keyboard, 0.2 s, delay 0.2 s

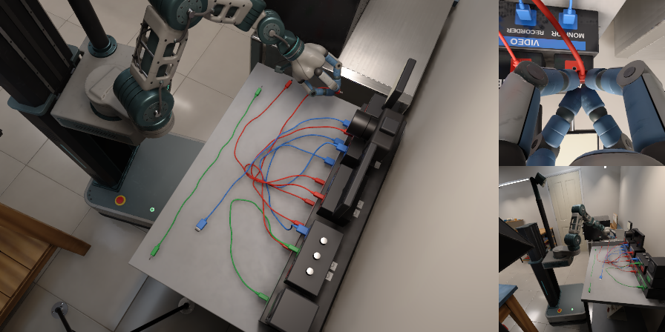R 257 872 604, 75 62 -25, 64 -56 53, 4, tips 0 -16 157, 17 0 157, 0 8 153, -8 0 153. Base. Camera 1035, 2 93 38, 100 -2 0

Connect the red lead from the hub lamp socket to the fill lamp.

> d17 f5 s8 e2 x4
